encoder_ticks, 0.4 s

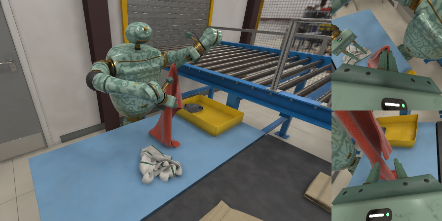R joints 109 31 -99 61 -59 102 -117, 568 -107 262, -32 76 -57, 93 38 -2, 39. L joints 121 7 -83 45 -80 133 -125, 498 -18 421, -50 -55 -67, -73 68 -1, 3. Torso joints 265. Base. Camera 1185 -648 655, -68 57 -46, 63 78 3
3287,2402,927,2737,1379,3211,713,39,3425,2125,1104,2556,1133,3556,627,3,265,0,0,2048

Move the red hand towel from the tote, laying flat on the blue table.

3264,2395,949,2814,1396,3109,799,39,3425,2124,1104,2555,1133,3557,626,0,265,0,0,2048
